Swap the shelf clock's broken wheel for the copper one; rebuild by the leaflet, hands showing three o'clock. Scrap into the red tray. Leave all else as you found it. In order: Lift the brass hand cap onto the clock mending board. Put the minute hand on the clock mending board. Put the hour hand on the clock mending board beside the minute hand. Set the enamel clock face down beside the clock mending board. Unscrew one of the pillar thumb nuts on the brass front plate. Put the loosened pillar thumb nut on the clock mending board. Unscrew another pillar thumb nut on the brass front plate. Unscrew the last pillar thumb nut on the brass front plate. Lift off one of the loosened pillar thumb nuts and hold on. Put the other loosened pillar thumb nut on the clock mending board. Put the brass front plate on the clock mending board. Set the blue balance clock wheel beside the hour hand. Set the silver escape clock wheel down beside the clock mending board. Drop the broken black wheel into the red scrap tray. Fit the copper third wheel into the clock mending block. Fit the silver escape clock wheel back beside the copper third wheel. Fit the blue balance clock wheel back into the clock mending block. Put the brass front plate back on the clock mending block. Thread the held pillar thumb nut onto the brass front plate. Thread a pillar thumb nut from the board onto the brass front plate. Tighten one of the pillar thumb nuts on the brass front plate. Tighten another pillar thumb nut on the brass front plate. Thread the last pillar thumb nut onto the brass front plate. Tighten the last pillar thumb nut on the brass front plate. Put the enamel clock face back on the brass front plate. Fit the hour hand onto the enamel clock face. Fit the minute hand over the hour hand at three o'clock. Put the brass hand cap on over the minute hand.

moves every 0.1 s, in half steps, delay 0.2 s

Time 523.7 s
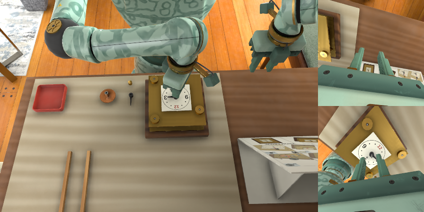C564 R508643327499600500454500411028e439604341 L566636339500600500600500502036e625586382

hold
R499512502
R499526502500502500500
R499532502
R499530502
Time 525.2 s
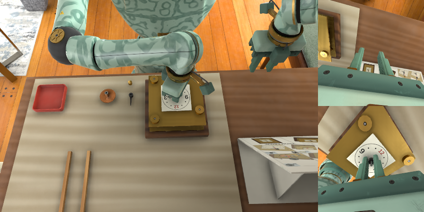C564 R508654327500600499453499412014e438611342 L566636339500600500600500502036e625586382

R499476502
R498454499
R478446495
R451450488
R423468481e439482505
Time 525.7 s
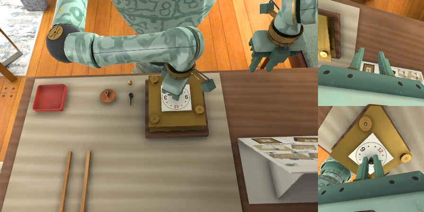C564 R507647327500600499454499411014e436606341 L566636339500600500600500502036e625586382

R412488478
R405498477
R405502477
R413522479
R429546483
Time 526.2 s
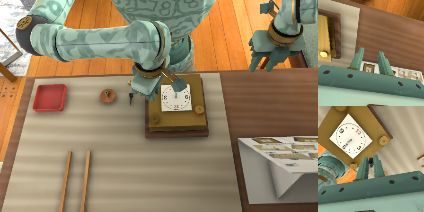C564 R487641321500600499453499412014e420603343 L566636339500600500600500502036e625586382

R455566490
R474574494e481550514
R487576499
R495578502
R497572501
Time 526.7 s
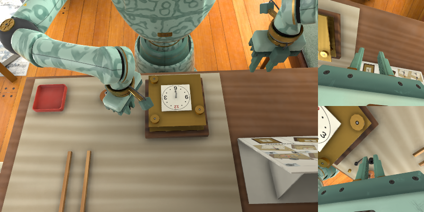C564 R471657317500600499453500412014e406614349 L566636339500600500600500502036e625585382

R500558500
R500534500
R501512503
hold
hold
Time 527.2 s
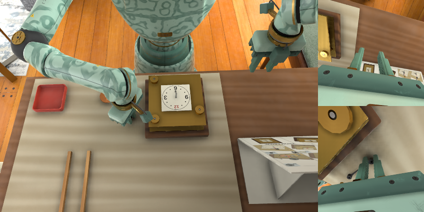C564 R470672317500600499453499412014e406621351 L566636339500600500600500502036e625585382

hold
R500502500
R500504500
R499506502
R499506502
R499508502
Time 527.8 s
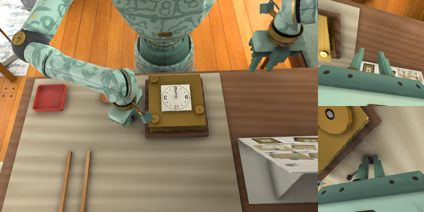C564 R470673317500600499453499412014e407622351 L566636339500600500600500502036e625585382

R500498500
hold
hold
hold
hold
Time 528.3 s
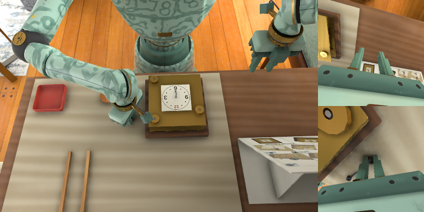C564 R470674317500600499453499412014e407622351 L566636339500600500600500502036e625586382

hold
R499500502500500500514
hold
hold
hold
R500488500
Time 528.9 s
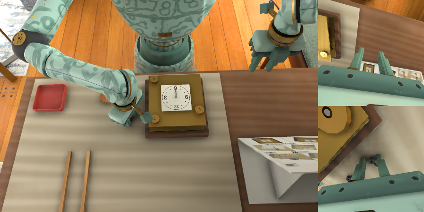C564 R470674317500600499453499412028e406622351 L566636339500600500600500502036e625585382

R500466500
R502444501
R504426502
R507416503
R515416506500498500500
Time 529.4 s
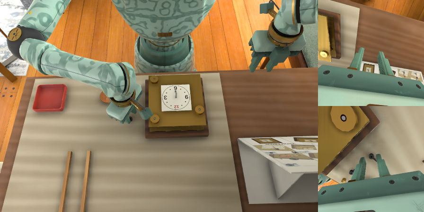C564 R471662317500600499453499412028e406615350 L566636339500600500600500502036e625585382

R528422510500490500500
R552438515502478501500
R572458520502468501500
R584480522500464500500e570488478
R587496526500464500500e575500482
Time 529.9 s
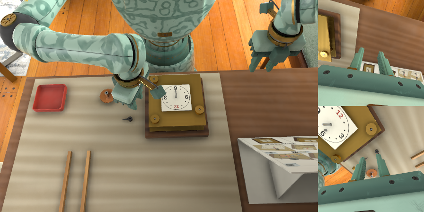C564 R482644320500600499468499405028e415602345 L566636339500600500600500502036e625585382

R591502527500462500500
R585504525498464499500
R564514518499474497500
R538518512501486498500
R515512506
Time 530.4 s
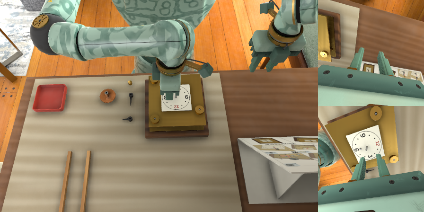C564 R503645326499600499498499400028e432601342 L566636339500600500600500502036e625585382

hold
R500498500
R500498500
R499498502500500500540
R499498502500500500540
R500500500500500500540
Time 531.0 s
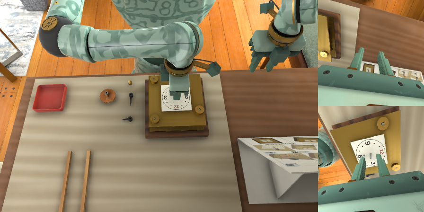C564 R507647327500600499501499400029e437603341 L566636339500600500600500502036e625585382

R500500500498500499536
hold
R499498502500500500500
R499504502
R499516502
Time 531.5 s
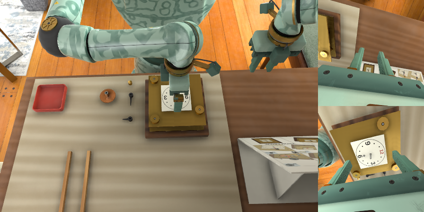C564 R507647327500600499501499400104e437603341 L566636339500600500600500502036e625585382

R499524502
R499524502
R499524502
R500522500
R499518502
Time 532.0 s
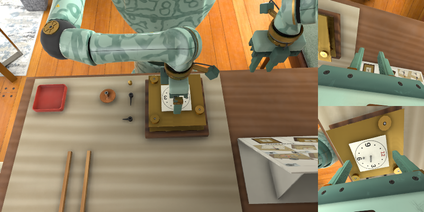C564 R506651327500600499501499400104e436606341 L566636339500600500600500502036e625585382

R499510502
hold
hold
R499498502500500500460
R499498502500500500460
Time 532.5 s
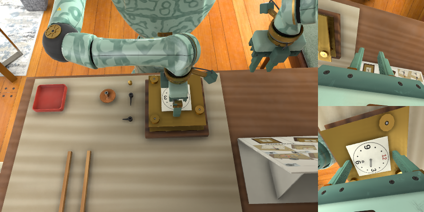C564 R506656327500600499501499400104e436608342 L566636339500600500600500502036e625585382

R500498500500500500460
R500498500500500500490
R501496503500500500490
R501476503500500500490
R498448499e501474498
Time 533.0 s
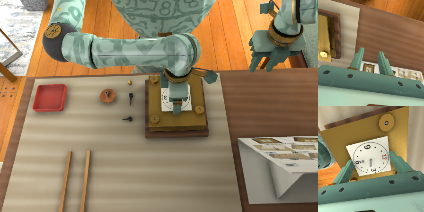C564 R506655327500600499501499400089e436608342 L566636339500600500600500502036e625585382

R477442488
R452452471
R427470456
R415486449
R408494446
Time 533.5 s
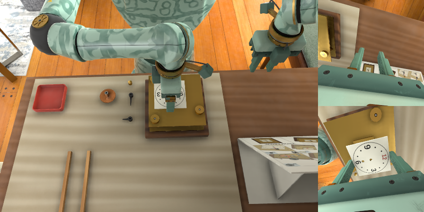C564 R497643321500600499501499400089e429600342 L566636339500600500600500502036e625585382

R408498446
R409498444
R408498446e453498515
R406498445
R408500446499500502500
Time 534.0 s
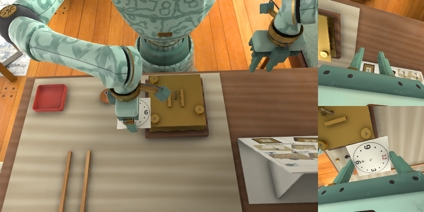C564 R471642306500600500502500400089e412598346 L566636339500600500600500502036e625586382

R409500444
R409502444
R410510447
R411522447
R425542456
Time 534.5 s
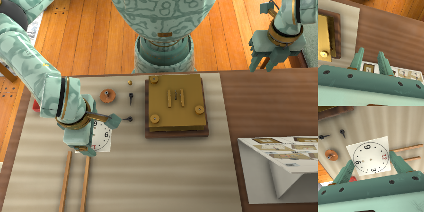C564 R446643290500600500502500400089e404596349 L566636339500600500600500502036e625586382

R441558464499500502500
R460572477
R479580489
R493578497
R500570500
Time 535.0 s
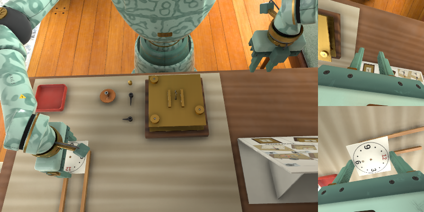C564 R431658281500600500501500400089e405602349 L566636339500600500600500502036e625586382

R504542502
R501516503
hold
hold
R502498501
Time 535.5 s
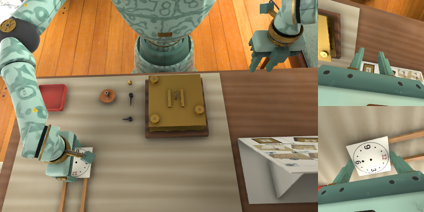C564 R431670281500600499502499400089e406610349 L566636339500600500600500502036e625586382

R502500501
R500502500
R499506502
R501508503
R499498502
hold
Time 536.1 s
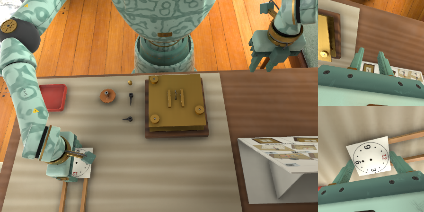C564 R431671281500600499501499400089e406611349 L566636339500600500600500502036e625586382

R500498500
hold
hold
hold
R499498502500500500515
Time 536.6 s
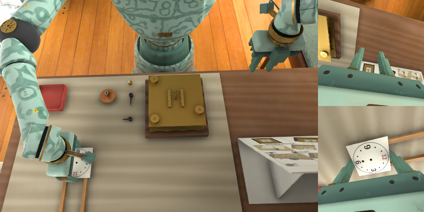C564 R431671281500600499501499400089e406610349 L566636339500600500600500502036e625586382

hold
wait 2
R502498501
R502478501
R502448501
R507424505
